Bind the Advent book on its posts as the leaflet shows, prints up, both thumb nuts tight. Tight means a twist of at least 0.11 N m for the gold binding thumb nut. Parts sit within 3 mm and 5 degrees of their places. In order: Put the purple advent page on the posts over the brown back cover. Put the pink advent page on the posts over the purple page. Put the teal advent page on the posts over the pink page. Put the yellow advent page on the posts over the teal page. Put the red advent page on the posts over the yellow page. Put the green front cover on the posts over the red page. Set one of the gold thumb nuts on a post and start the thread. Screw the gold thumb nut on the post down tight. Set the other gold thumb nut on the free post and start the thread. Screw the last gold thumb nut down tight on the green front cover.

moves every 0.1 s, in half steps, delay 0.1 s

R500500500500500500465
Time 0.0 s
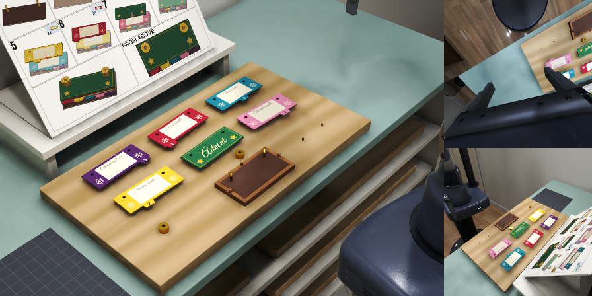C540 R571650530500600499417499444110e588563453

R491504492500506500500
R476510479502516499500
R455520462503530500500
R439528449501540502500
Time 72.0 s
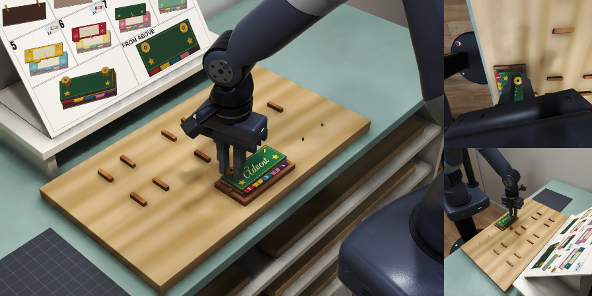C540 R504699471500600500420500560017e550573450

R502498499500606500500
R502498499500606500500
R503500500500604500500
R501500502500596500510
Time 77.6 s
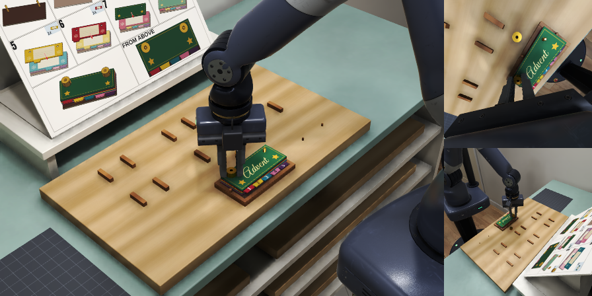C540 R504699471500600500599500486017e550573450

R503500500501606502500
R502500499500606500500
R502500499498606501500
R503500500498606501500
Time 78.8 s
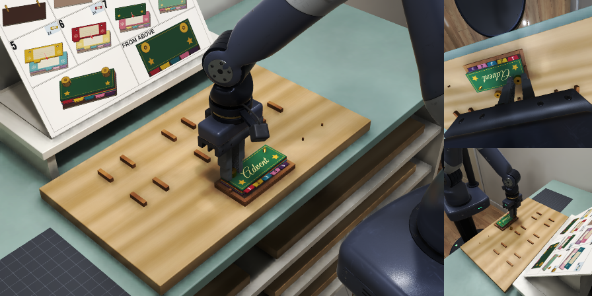C540 R504699471500600500425500434017e550573450

R503500500501604502500
R503500500501604502500
R503500500498604501500
R503500500498606501500
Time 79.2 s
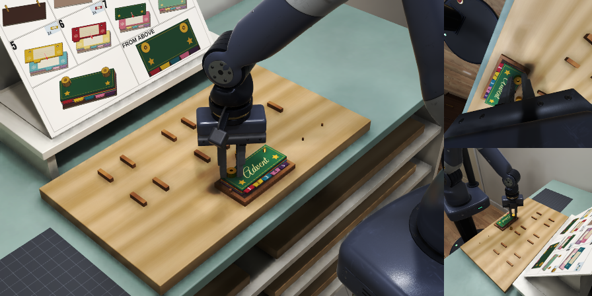C540 R504699471500600500400500505017e550573450

R503500500498608501500
R503500500500606500500
R503500500500606500500
R503500500501606502500
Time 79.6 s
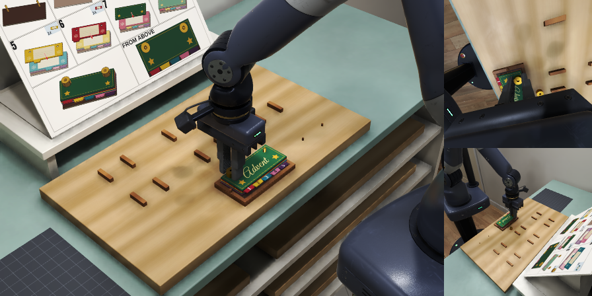C540 R504699471500600500434500575017e550573450

R503500500501606502500
R503500500498604501500
R503500500498598501510
R503500500500562500508
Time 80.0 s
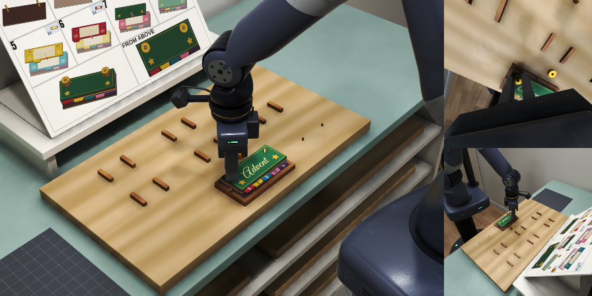C540 R504699471500600500505500600017e550573450

hold
hold
R500498500500492500500
R500498500500456500500
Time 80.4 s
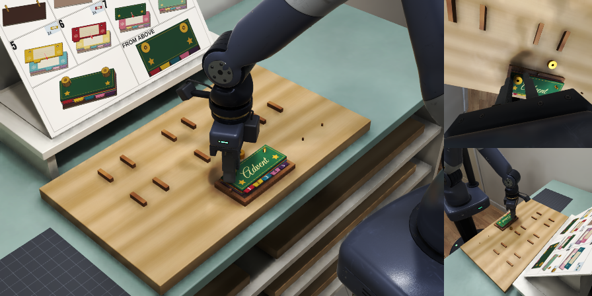C540 R504699471500600500523500597025e550573450

R503498500500418500500
R503498500500400500500
R503498500500394500500
R503500500500394500500
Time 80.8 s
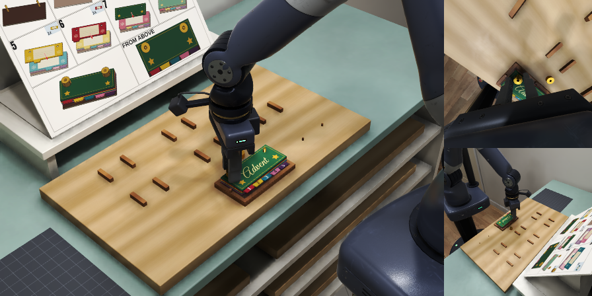C540 R504699471500600500455500589025e550573450

R503500500500394500500
R500500500500396500500
R500498500502394499500
R503498500502392499500
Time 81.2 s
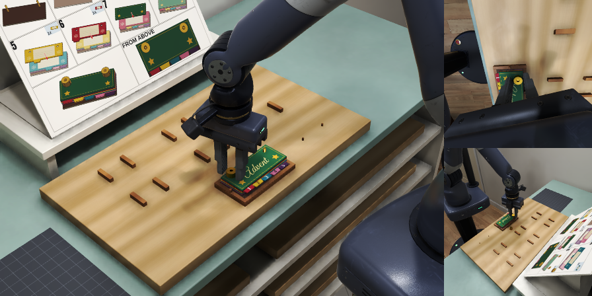C540 R504699471500600500409500541025e550573451

R503498500500392500500
R503500500500394500500
R503500500500396500500
R502498499502394499500
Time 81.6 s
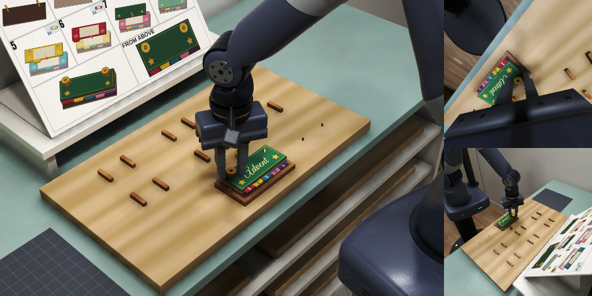C540 R504699471500600500411500455025e550573450

R502498499502394499500
R503498500500396500500
R501500502499394498500
R501500502502394499500
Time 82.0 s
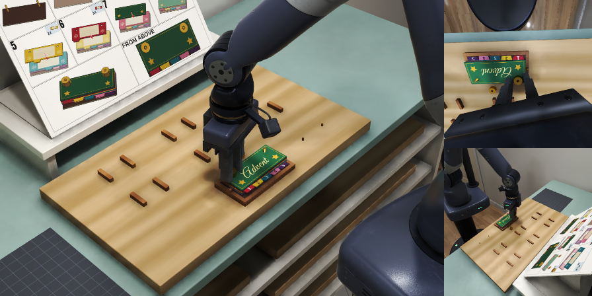C540 R504699471500600500469500405025e550573451

R502500499502396499500
R503498500500394500500
R503498500500394500500
R503498500502394499500
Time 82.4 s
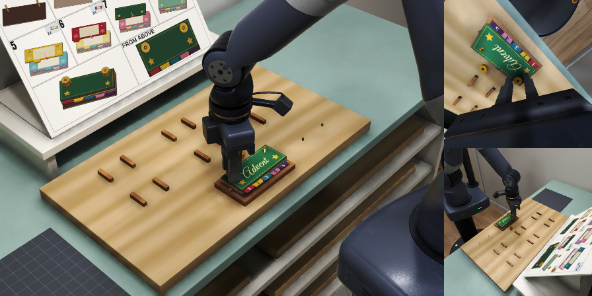C540 R504699472500600500536500407025e550573450

R502500499502394499500
R500500500500394500500
R501498502500394500500
R503498500502394499500
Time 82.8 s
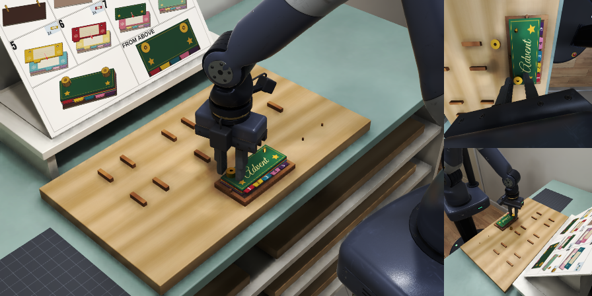C540 R504699471500600500595500469025e550573450

R503498500502394499500
R503500500500394500500
R503500500500396500500
R503500500502394499500
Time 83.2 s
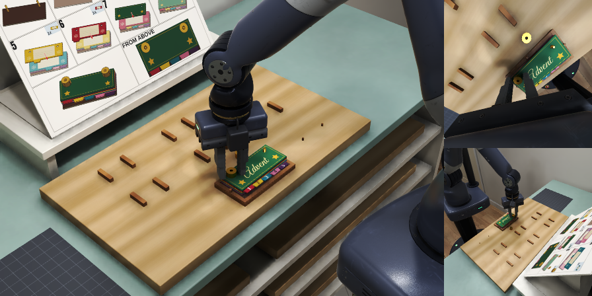C540 R504699472500600500593500537025e550573450

R502498499502402499500
R500498500500438500500
R501498502500478500500
R503500500500496500500
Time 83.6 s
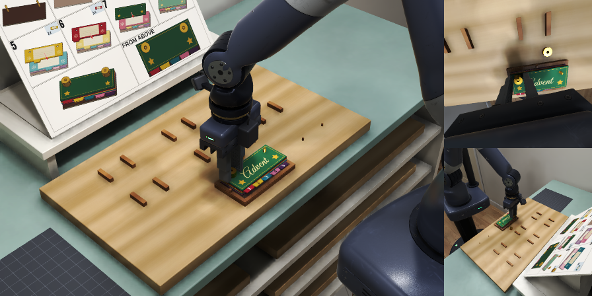C540 R504699471500600500559500581025e550573450

R503500500500500500489
hold
hold
hold
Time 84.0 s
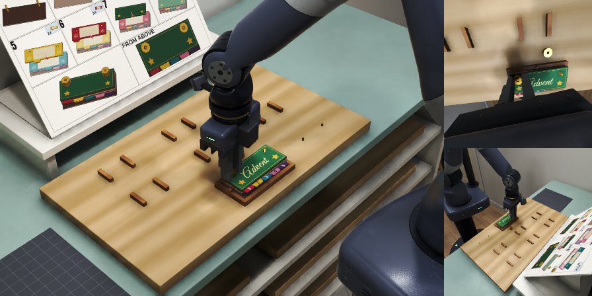C540 R504699471500600500558500581017e550573450

hold
R503498500500500500495
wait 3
R503498500500544500500
R503498500498588501500
R503498500498606501500
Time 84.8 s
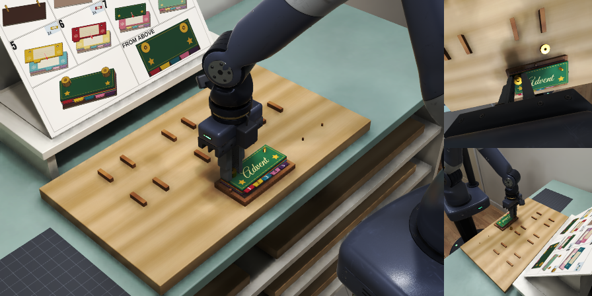C540 R504699471500600500575500566017e550573450

R503500500500604500500
R503500500500604500500
R503500500501606502500
R503498500500606503500
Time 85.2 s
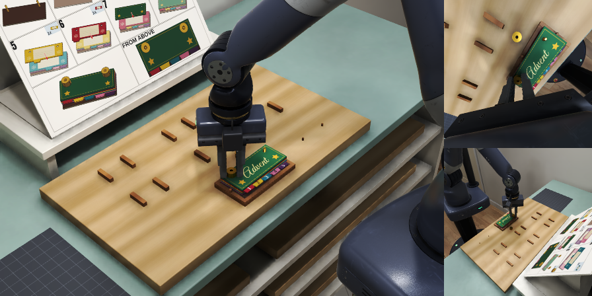C540 R504699471500600500599500485017e550573450

R503498500498606501500
R503500500498606501500
R503500500500606500500
R503498500500604500500
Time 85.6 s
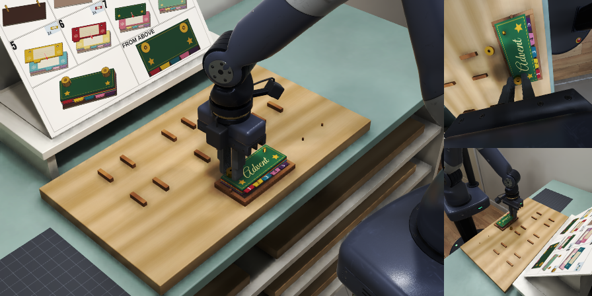C540 R504699471500600500567500426017e550573450

R503498500498606501500
R503498500498608501500
R503500500500606500500
R503500500500604500500
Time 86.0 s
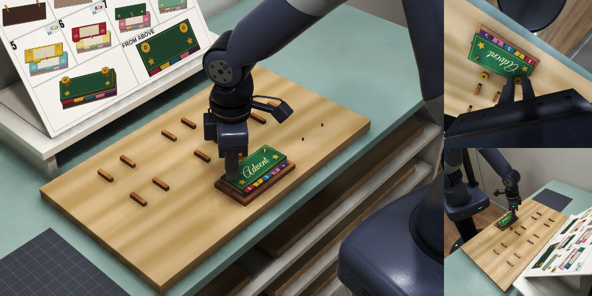C540 R504699471500600500494500400017e550573451

R503498500500606500500
R503498500500606503500
R503500500500604503500
R503500500500604500500
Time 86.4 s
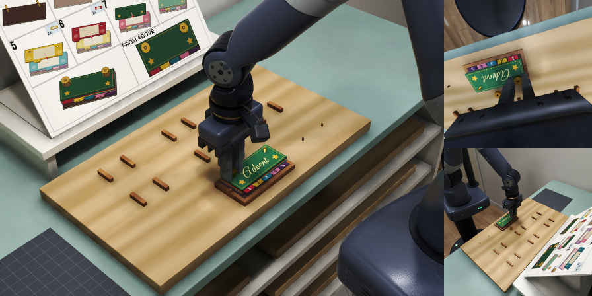C540 R504699471500600500419500441017e550573450

R503500500500604500500
R503498500498606501500
R503498500498604501500
R503498500500608500500
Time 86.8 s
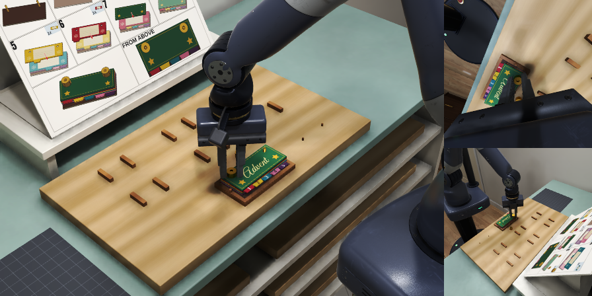C540 R504699471500600500401500515017e550573451

R503500500500606500500
R503500500501604502500
R503498500500606503500
R503498500500608503500
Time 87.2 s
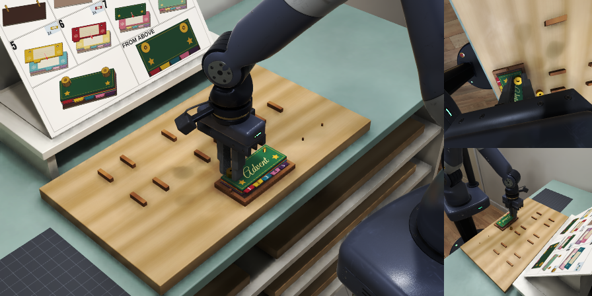C540 R504700471500600500433500574017e550573450

R503500500500606500500
R503500500500604500500
R503498500498598501510
R503498500500562500508
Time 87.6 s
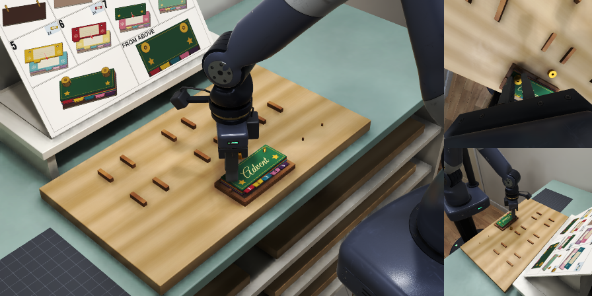C540 R504700471500600500505500600017e550573450

R503500500500522500500
R500500500
R500498500500492500500
R502498499500458500500
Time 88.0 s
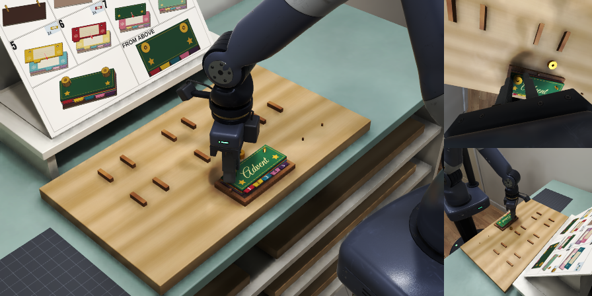C540 R504700471500600500523500597025e550573451

R503498500500418500500
R503498500500398500500
R501500502500396500500
R503500500500398500500
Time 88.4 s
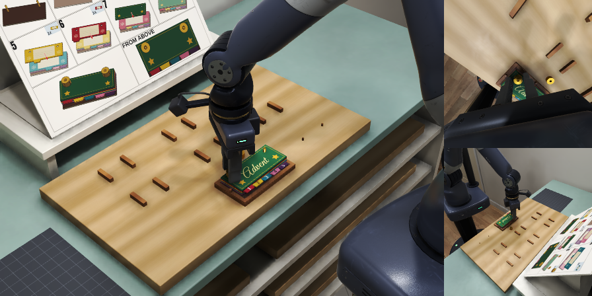C540 R504700471500600500456500590025e550573451

R503500500502394499500
R502498499502394499500
R502498499500396500500
R501498502500396500500
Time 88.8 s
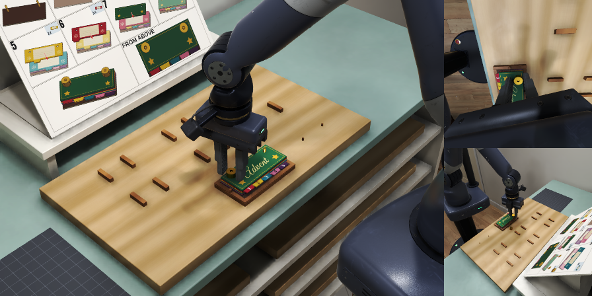C540 R504700471500600500405500532025e550573450

R501500502500398500500
R503500500500396500500
R503498500500396500500
R503498500502396499500
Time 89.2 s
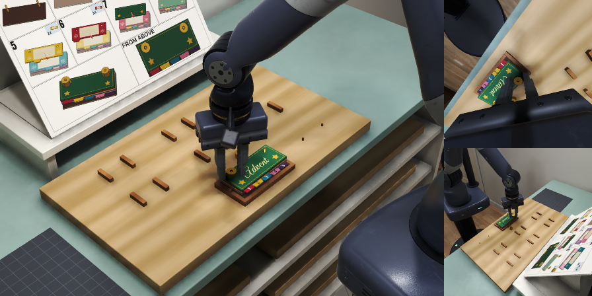C540 R504700471500600500406500466025e550573451

R502498499502396499500
R502500499502398499500
R503500500500396500500
R503500500499396498500
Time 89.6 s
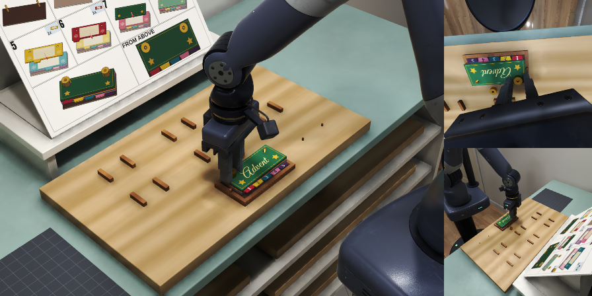C540 R504700471500600500466500406025e550573450

R501498502502398499500
R500498500502396499500
R502498499500396500500
R503500500500396500500
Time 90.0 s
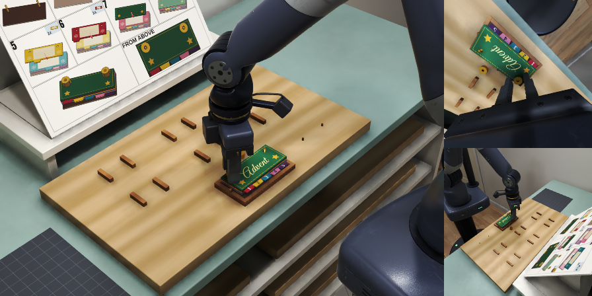C540 R504700471500600500532500405025e550573450

R503500500502402499500
R503498500502438499500
hold
hold
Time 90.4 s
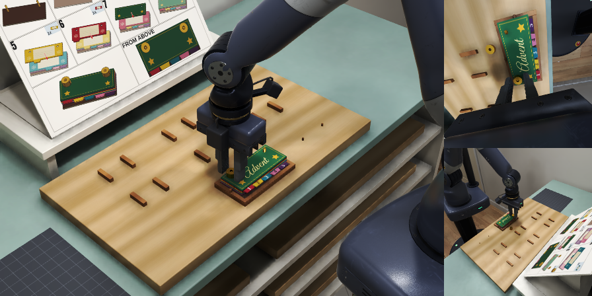C540 R504699471500600500578500437025e550573450

R503500500500500500485
hold
hold
hold
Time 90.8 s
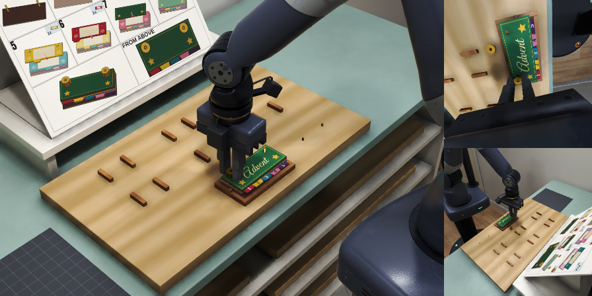C540 R504700472500600501578500437017e550573450

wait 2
R502500499498546501500
R502500499498592501500
R502500499498612501500
R502500499498612501500
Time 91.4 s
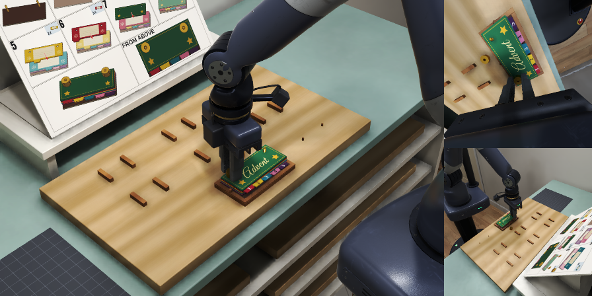C540 R504700471500600500534500406017e550573450

R503500500498610501500
R503500500498610501500
R503500500498612501500
R503500500500612500500
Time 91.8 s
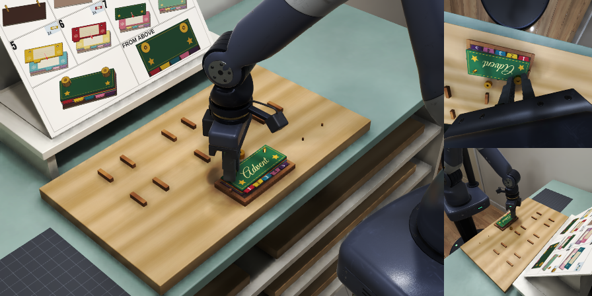C540 R504700471500600500454500411017e550573451

R503500500500612500500
R503500500500612503500
R503500500500610503500
R503500500500612500500
